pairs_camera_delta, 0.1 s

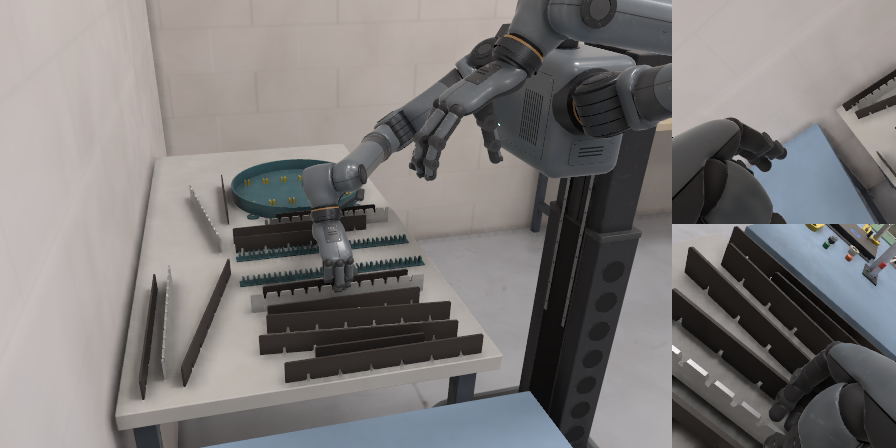R 7 124 1275, -2 83 56, 26 55 -80, 11, tips 17 33 124, 25 60 125, 6 61 125, -13 40 67. L 168 -89 800, 0 90 43, 95 -14 29, 96, tips 17 13 122, 29 -106 123, 6 -107 125, -18 -107 121. Base. Camera 725, 0 -90 -44

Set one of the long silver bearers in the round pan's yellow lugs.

R: position x=+1 y=+7 z=+3 thumb thumb_x=+1 thumb_y=-1 thumb_z=+0 index index_x=+0 index_y=-1 index_z=+0 middle middle_x=+0 middle_y=+0 middle_z=+0 ring ring_x=+0 ring_y=+0 ring_z=+1 | L: position x=+0 y=+0 z=+0
